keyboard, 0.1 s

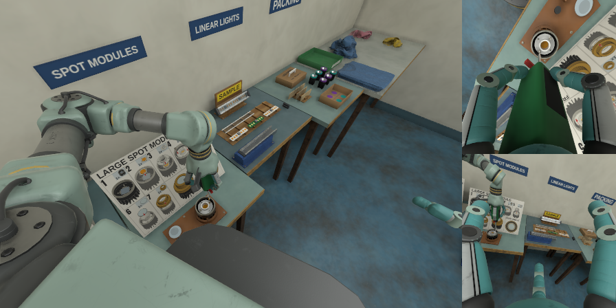R 351 272 157, -63 8 77, 76 22 61, 142, tips 0 -82 147, 71 41 147, -71 41 147. L -82 541 332, 0 100 0, -91 0 -42, 41, tips 0 26 146, 24 -12 146, -28 -16 146. Base. Head 25 50. Camera 757, 0 77 64, 100 0 0

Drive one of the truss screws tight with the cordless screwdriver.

L> x15 thumb 1 -1 -1
